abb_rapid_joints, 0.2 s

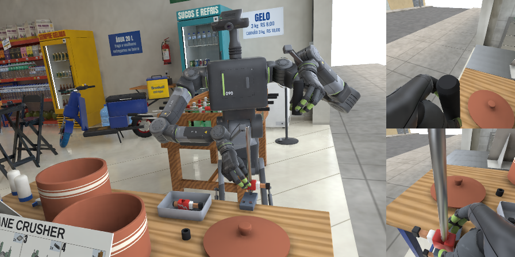R joints 45 28 -73 104 11 -59 107, 486 10 72, 16 56 -81, 97 -26 0, 35, tips 15 21 124, 24 71 126, 7 70 125, -10 42 57, -22 41 52. L joints 60 41 -34 113 46 -89 83, 540 179 355, 26 -52 -81, -90 -44 0, 22, tips 16 -27 124, 25 -62 126, 7 -66 125, -10 -43 56, -22 -42 51. Torso joints 351. Base. Camera 1494 -30 556, -96 -14 -25, -12 99 -10
T_ROB_R: MoveAbsJ [45.3,28.4,-73.3,103.8,10.7,-59.4,106.8], vmax, fine, tool0;
T_ROB_R: g_MoveTo 34.9;
T_ROB_R: Set_thumb [15.4,21.0,124.2];
T_ROB_R: Set_index [23.7,71.4,125.6];
T_ROB_R: Set_middle [6.5,70.4,125.1];
T_ROB_R: Set_ring [-10.0,42.5,57.2];
T_ROB_R: Set_little [-22.1,41.3,52.3];
T_ROB_L: MoveAbsJ [59.8,40.9,-33.9,112.6,46.2,-89.4,82.6], vmax, fine, tool0;
T_ROB_L: g_MoveTo 22.4;
T_ROB_L: Set_thumb [15.6,-26.7,124.2];
T_ROB_L: Set_index [24.9,-61.9,125.6];
T_ROB_L: Set_middle [6.5,-66.3,124.7];
T_ROB_L: Set_ring [-9.9,-42.8,56.0];
T_ROB_L: Set_little [-21.7,-41.6,51.1];
Set_torso [351.1];
Set_base [0.0,0.0,0.0];

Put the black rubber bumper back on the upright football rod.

T_ROB_R: MoveAbsJ [46.5,32.5,-71.2,108.4,14.2,-61.4,105.7], vmax, fine, tool0;
T_ROB_R: g_MoveTo 39.6;
T_ROB_R: Set_thumb [15.4,17.0,124.2];
T_ROB_R: Set_index [23.7,75.4,125.6];
T_ROB_R: Set_middle [6.5,75.4,125.1];
T_ROB_R: Set_ring [-10.0,41.5,60.2];
T_ROB_R: Set_little [-22.1,40.3,55.3];
T_ROB_L: g_MoveTo 7.4;
T_ROB_L: Set_thumb [18.2,-43.6,119.4];
T_ROB_L: Set_index [22.3,-51.4,122.6];
T_ROB_L: Set_middle [7.0,-60.2,122.9];
T_ROB_L: Set_ring [-10.0,-43.1,55.8];
T_ROB_L: Set_little [-21.0,-40.9,51.8];
Set_base [0.0,-0.1,0.0];
